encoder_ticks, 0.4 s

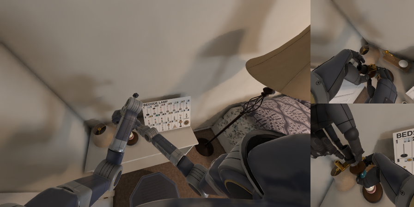R joints -24 6 -7 74 18 -18 48, 490 105 223, 14 81 -58, 99 -17 0, 32, tips 15 22 124, 24 69 125, 7 70 126, -10 43 56, -22 42 51. L joints -25 29 -7 82 -36 -110 84, 491 110 309, 0 0 -100, -41 -91 0, 42, tips 15 -18 125, 24 -75 125, 6 -75 126, -10 -40 66, -22 -39 60. Torso joints 786. Base. Camera 108 -17 902, 62 -15 -77, -23 -97 0
1771,2116,1963,2886,2251,1844,2596,32,15,22,124,24,69,125,7,70,126,-10,43,56,-22,42,51,1764,2374,1973,2980,1634,791,2998,42,15,-18,125,24,-75,125,6,-75,126,-10,-40,66,-22,-39,60,786,0,0,2048

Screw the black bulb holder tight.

1771,2116,1962,2886,2252,1845,2594,17,15,39,120,23,60,123,7,60,123,-11,42,56,-21,41,52,1763,2374,1973,2980,1634,791,2998,28,15,-21,125,24,-67,125,6,-65,126,-10,-40,65,-21,-39,60,786,0,0,2048
